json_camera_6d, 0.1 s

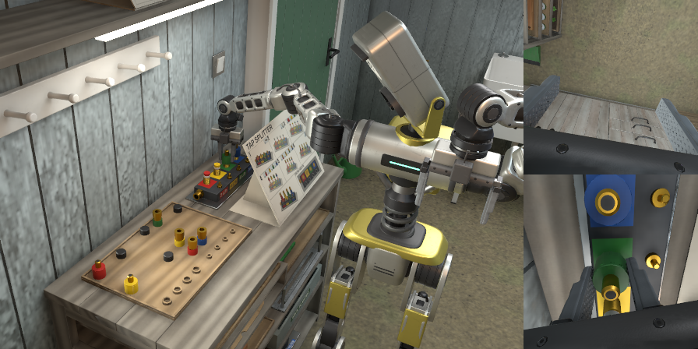R -130 -64 1972, -6 86 51, 97 18 -19, 35. L 360 62 1008, -6 86 51, 90 27 -35, 110. Base. Camera 1857, 6 -86 -51
{"right": {"position": [-0.130, -0.064, 1.972], "rotation": [0.255, -0.479, 0.840, 0.965, 0.177, -0.192], "gripper": 0.035}, "left": {"position": [0.360, 0.062, 1.008], "rotation": [0.439, -0.435, 0.786, 0.897, 0.269, -0.351], "gripper": 0.110}, "base": [0.000, 0.000, 0.000]}

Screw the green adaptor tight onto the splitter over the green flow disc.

{"right": {"position": [-0.130, -0.064, 1.972], "rotation": [0.620, -0.368, 0.693, 0.782, 0.354, -0.512], "gripper": 0.026}, "left": {"position": [0.360, 0.062, 1.008], "rotation": [0.439, -0.435, 0.786, 0.897, 0.269, -0.351], "gripper": 0.110}, "base": [0.000, 0.000, 0.000]}
